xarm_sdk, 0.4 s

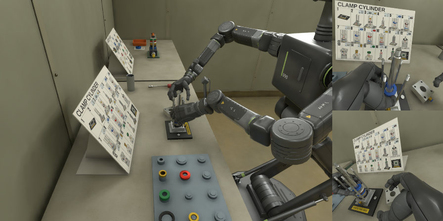R 511 -186 83, 0 85 -53, 100 0 0, 60, tips 15 9 124, 24 84 125, 6 84 125, -10 40 66, -22 39 59. L 544 -29 82, 13 -66 -74, -98 -19 0, 22, tips 15 -20 124, 15 -72 126, 7 -44 73, -9 -41 65, -21 -39 59. Base. Camera 678 780 614, -8 -85 -53, -100 8 2
right.set_servo_cartesian([511.4, -186.5, 82.9, 179.8, -57.9, 90.1])
right.set_gripper_position(528)
right.move_thumb(15.0, 9.3, 124.4)
right.move_index(23.8, 84.1, 125.4)
right.move_middle(6.4, 83.8, 125.1)
right.move_ring(-9.6, 40.3, 65.8)
right.move_little(-21.6, 38.7, 59.4)
left.set_servo_cartesian([543.8, -29.0, 82.5, -179.9, -42.0, -79.0])
left.set_gripper_position(198)
left.move_thumb(14.7, -20.2, 124.1)
left.move_index(14.7, -71.5, 126.1)
left.move_middle(6.7, -43.7, 72.6)
left.move_ring(-9.5, -40.6, 64.6)
left.move_little(-21.4, -39.4, 58.6)
base.move(0.0, 0.0, 0.0)

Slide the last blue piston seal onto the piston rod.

right.set_servo_cartesian([511.4, -186.2, 82.8, 179.9, -57.9, 90.0])
right.move_thumb(15.1, 8.5, 124.4)
right.move_index(23.8, 83.3, 125.4)
right.move_middle(6.5, 83.1, 125.1)
right.move_ring(-9.7, 41.1, 65.3)
right.move_little(-21.4, 38.7, 59.5)
left.set_servo_cartesian([544.9, -28.8, 76.6, -180.0, -42.0, -78.4])
left.set_gripper_position(177)
left.move_thumb(14.8, -21.5, 123.7)
left.move_index(14.7, -69.3, 125.8)
left.move_middle(6.6, -43.9, 72.1)
left.move_little(-21.2, -39.4, 58.7)
